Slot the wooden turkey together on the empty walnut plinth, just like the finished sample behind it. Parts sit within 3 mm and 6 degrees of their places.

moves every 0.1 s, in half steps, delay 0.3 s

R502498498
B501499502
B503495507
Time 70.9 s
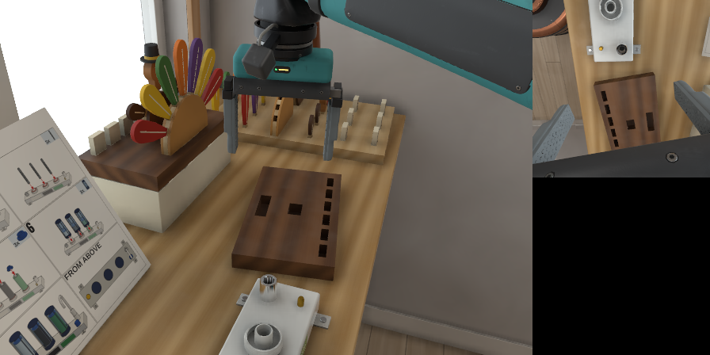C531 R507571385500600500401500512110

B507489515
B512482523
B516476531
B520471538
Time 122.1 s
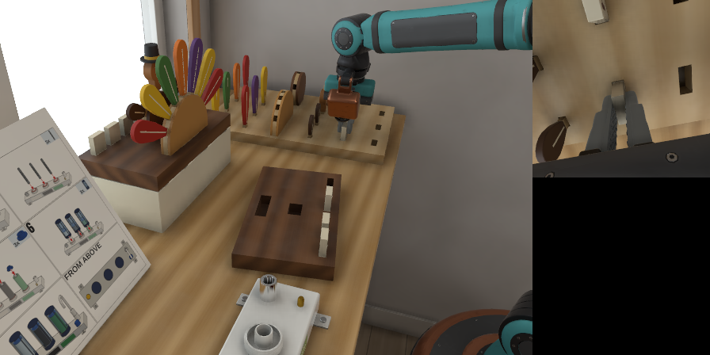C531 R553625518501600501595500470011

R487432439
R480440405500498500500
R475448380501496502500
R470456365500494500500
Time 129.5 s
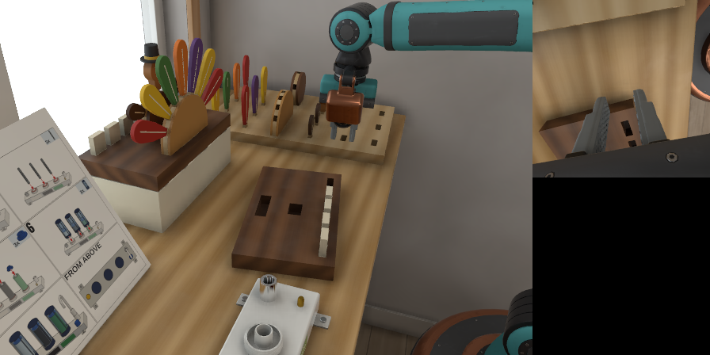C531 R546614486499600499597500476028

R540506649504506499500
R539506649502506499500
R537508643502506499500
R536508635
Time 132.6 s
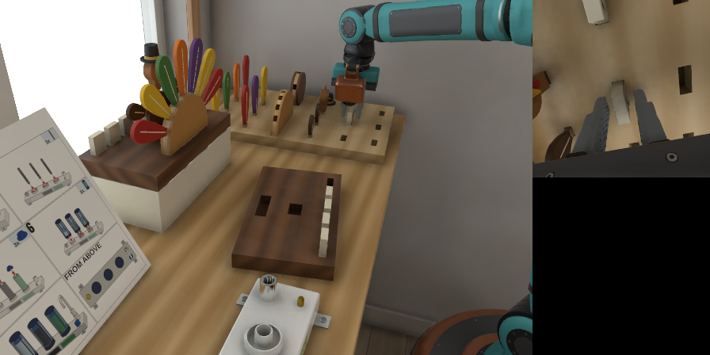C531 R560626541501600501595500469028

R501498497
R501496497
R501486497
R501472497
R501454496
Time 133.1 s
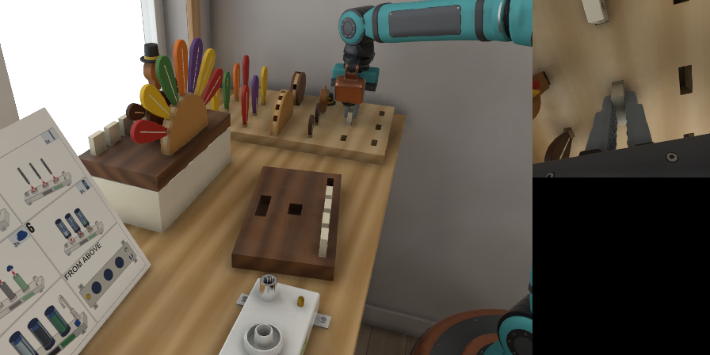C531 R560626541501600501595499469011

R499442492
R495440472
R488444449
R479452416500498500500
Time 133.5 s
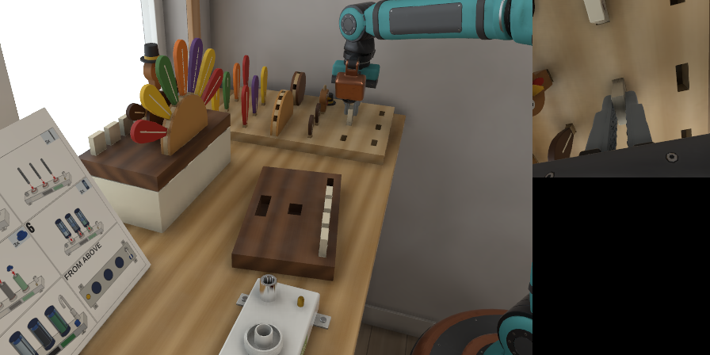C531 R560623541501600501595499469011

R471462390500496500500
R467472372500494500500
R465480362498492501500
R466486360498492501500
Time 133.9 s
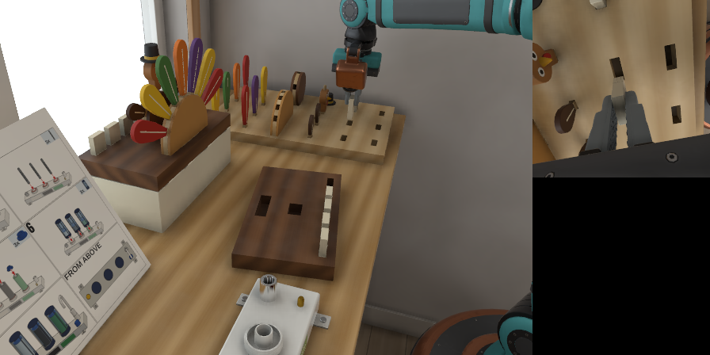C531 R559614535501600501595499470011

R463492359499492502500
R463494359499494502500
R463498357499494502500
R463500357498494501500
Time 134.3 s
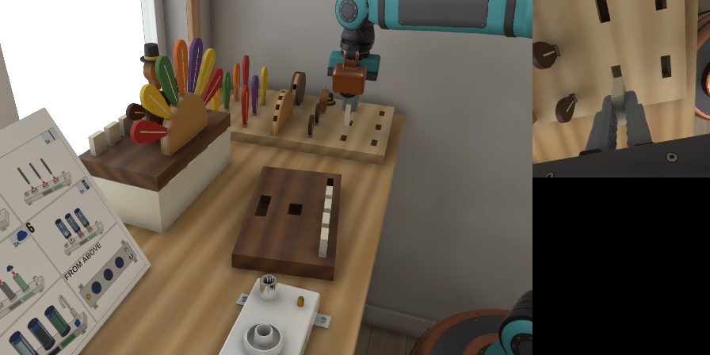C531 R553611514501600501596499473011

R464502357498492500500
R463504359498492500500
R463508359498492500500
R463510361498494500500
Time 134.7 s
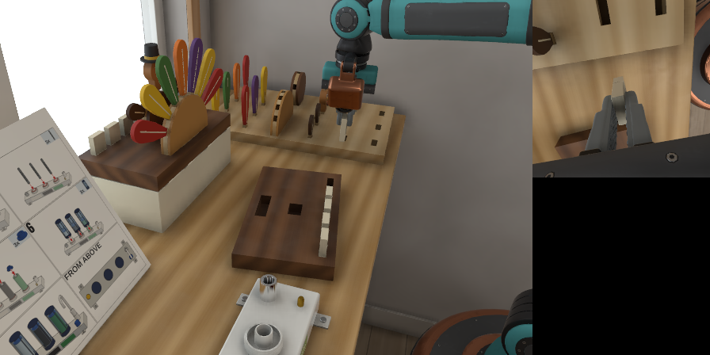C531 R547610489501600501597500477011

R465512364498494500500
R470516380
R475518401
R484520434
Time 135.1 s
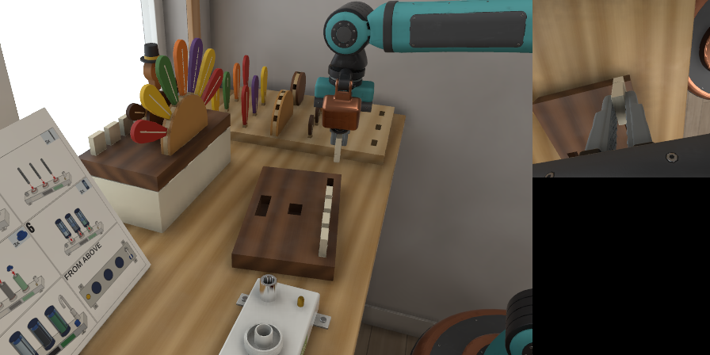C531 R541611470501600501598499480011

R491518463
R497514484
hold
hold
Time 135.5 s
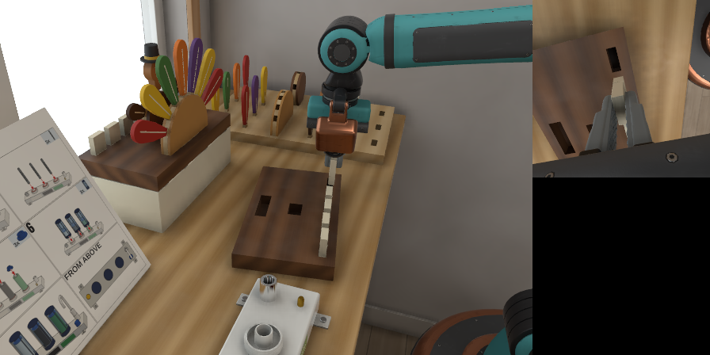C531 R537614453501600501598499482011

hold
hold
hold
hold
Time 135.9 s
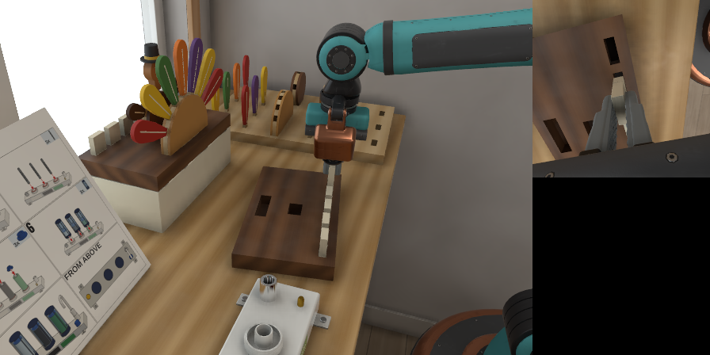C531 R536616451501600500598499482011

hold
R502498502
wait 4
R502502500500498502500
R502506500
R502510500
R502512500
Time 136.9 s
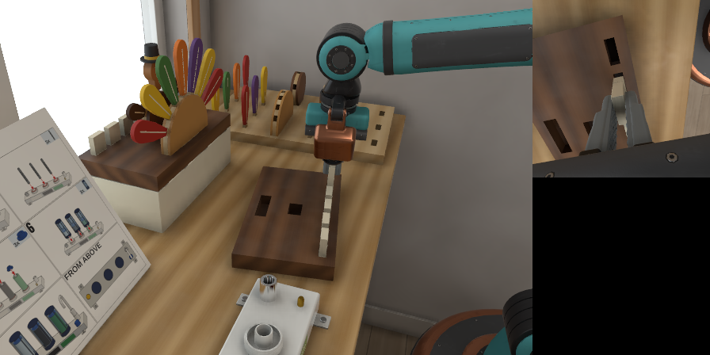C531 R536616452501600500598499482011

R502512500
R502512500
R502512500
R502512500
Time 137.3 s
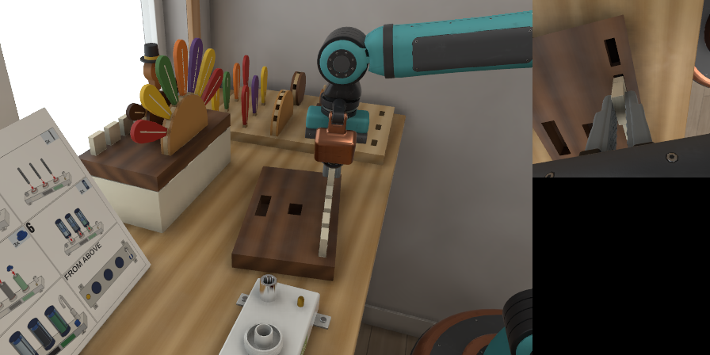C531 R536618452500600500599500483011

R502514500
R502514500
R502514500
R502512500
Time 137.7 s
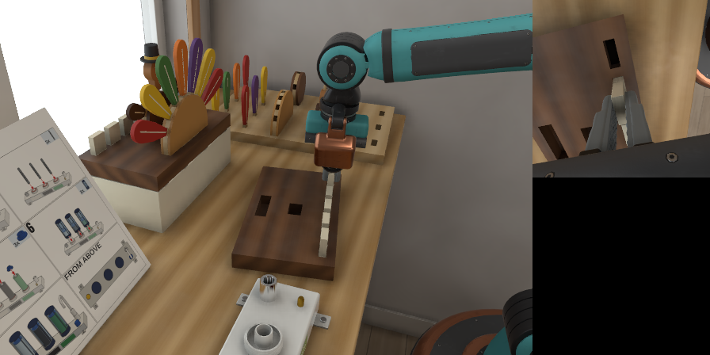C531 R536620452500600500599500483011

R502512500
R502512500
hold
hold
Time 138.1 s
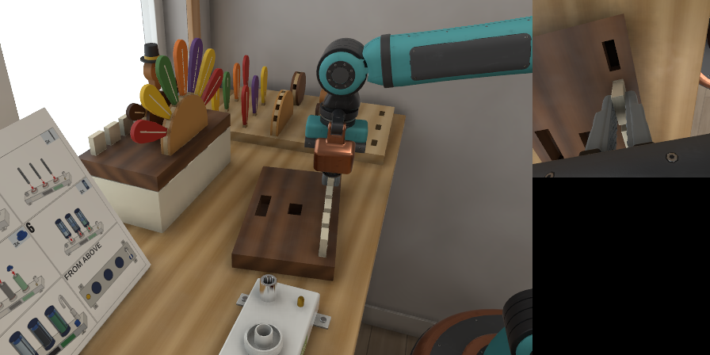C531 R536623452500600500599500483011

hold
hold
R502498500500500500513
hold
hold
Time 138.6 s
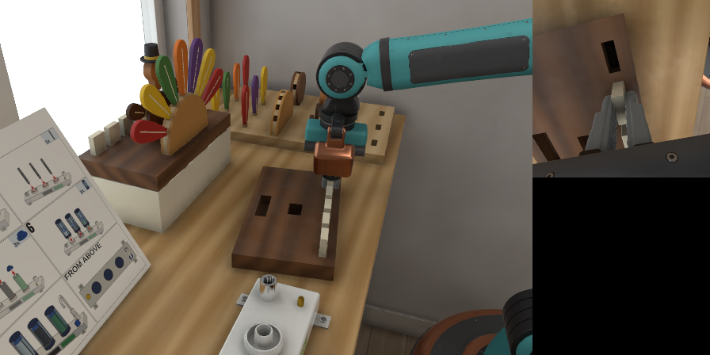C531 R536624452500600500599500483011

hold
hold
R500486498
R502472500
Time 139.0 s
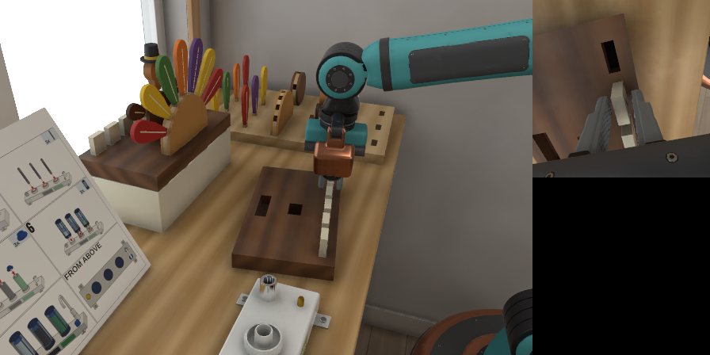C531 R536624452500600500599500483024

R502452500
R503442506
R508444523
R514454548500502500504
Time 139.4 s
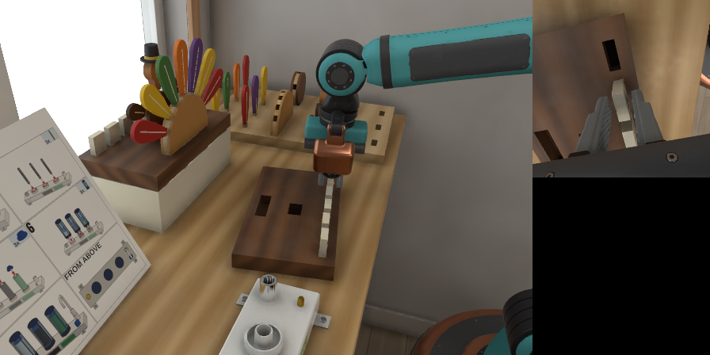C531 R536622452500600500599500483024

R527468585502502500500
R534480614504504499500
R540490635506504497500
R542498643508506497500
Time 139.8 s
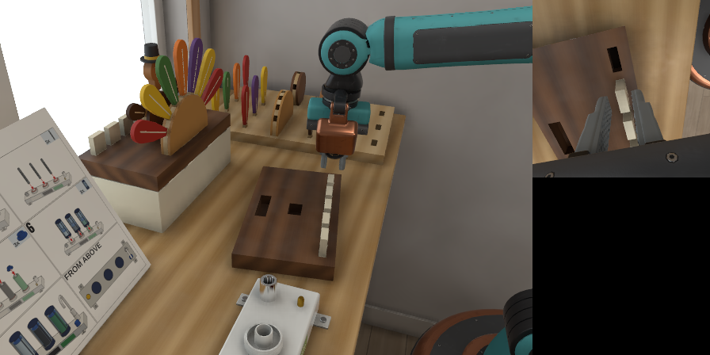C531 R537614456500600500598500483028

R544502648507506497500
R545504648510506498500
R545506650510506498500
R546506648510506498500
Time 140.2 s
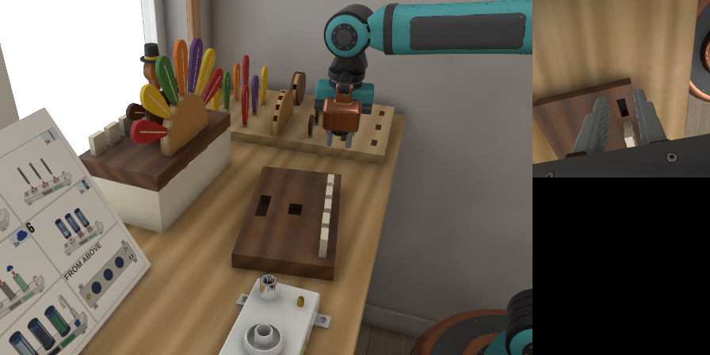C531 R543612476501600502598500480028

R544506650510506498500
R545506650510506498500
R544506650510506498500
R545506649510506498500
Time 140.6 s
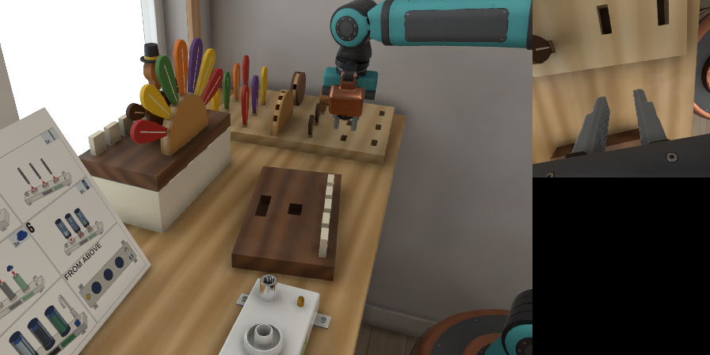C531 R550614500502600506597500477028

R544506648510506498500
R543506648510506497500
R543504648510506497500
R544504648510506497500
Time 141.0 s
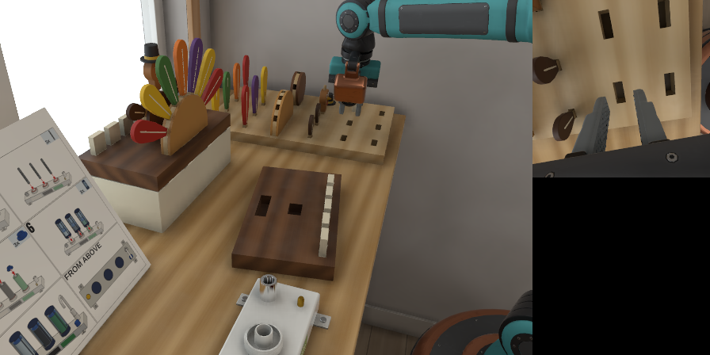C531 R556615523503599510597500474028

R541504640
R539504628506504498500
R529508600
R521508569
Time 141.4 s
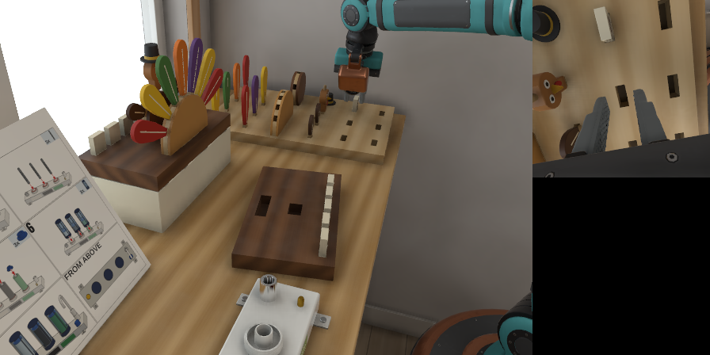C531 R563616547505599514596500471028

R511506536504500499500
R507502517
hold
hold
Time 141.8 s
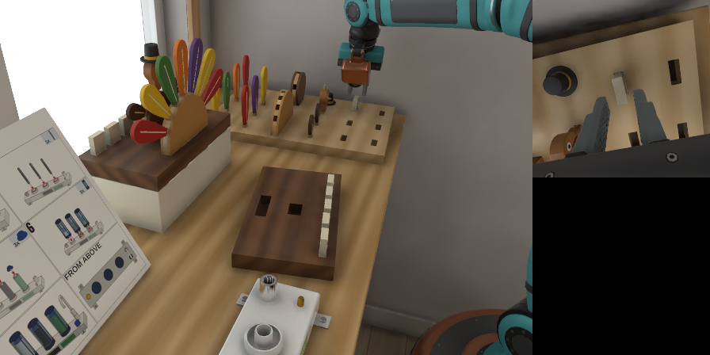C531 R567617563505599515595500470028

hold
hold
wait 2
R501496496
hold
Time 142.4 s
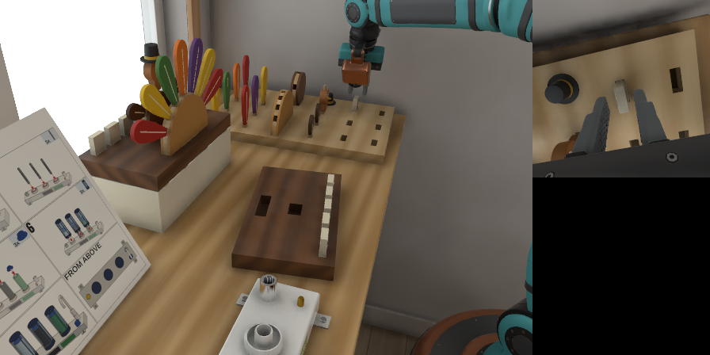C531 R568618564506598516595500470028

hold
R499512496
R499528496
R499542496
R501542496502500499500
R501530496
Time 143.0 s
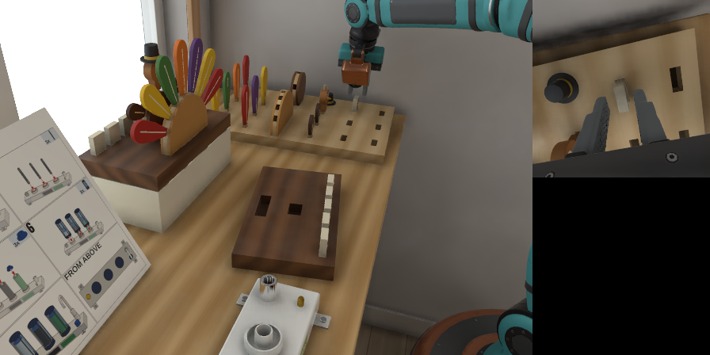C531 R568618564506598516595500470028

R501516497
R501504497
R501500497501500502472
R501498497
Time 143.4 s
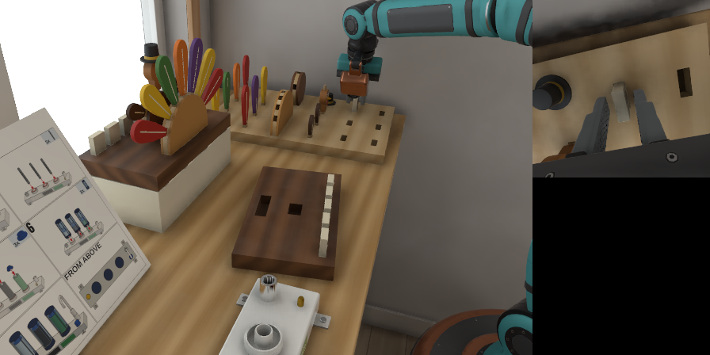C531 R568625564506598517595499470028

hold
hold
R501494497
R501484497
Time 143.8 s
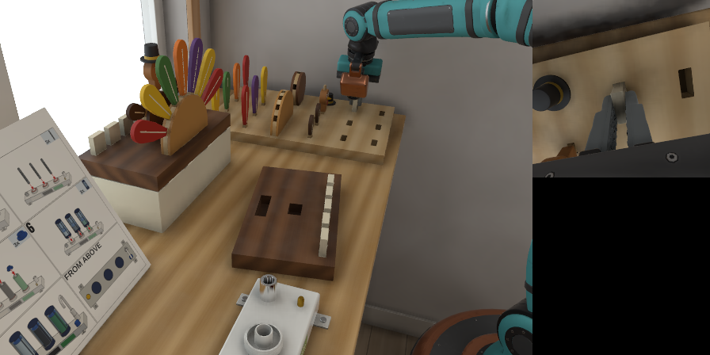C531 R568626564505598517595500470011

R501472497
R501454496
R499442492
R493438473
R486446450
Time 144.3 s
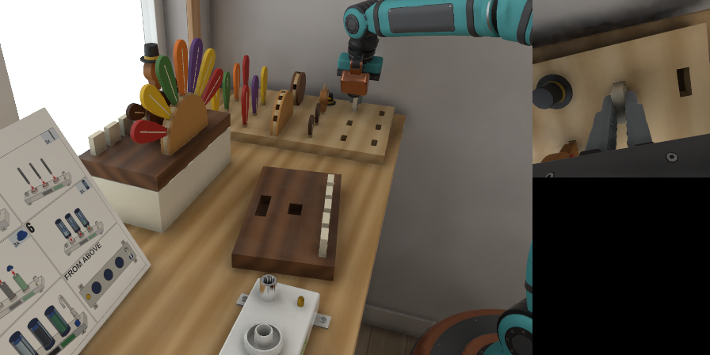C531 R568623564505598517595500470011

R478456417500498500500
R469466390500496500500
R465474369
R461482361498494501500
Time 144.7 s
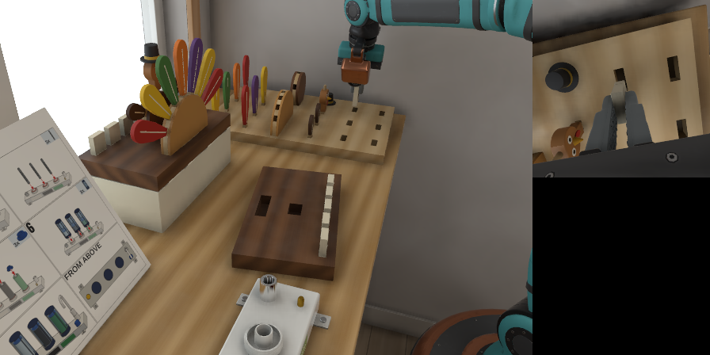C531 R566615559505598517595500470011

R460486360498494501500
R460492358498494501500
R460494358498494501500
R460496355498494501500
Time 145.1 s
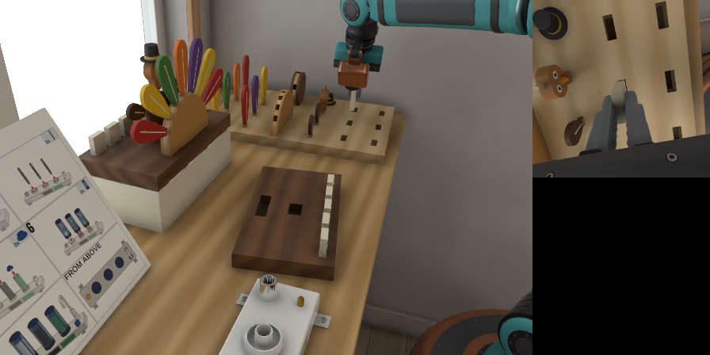C531 R561611540505598518596500472011

R460498358498494501500
R461500357498494501500
R460502357498494500500
R461504357498494500500
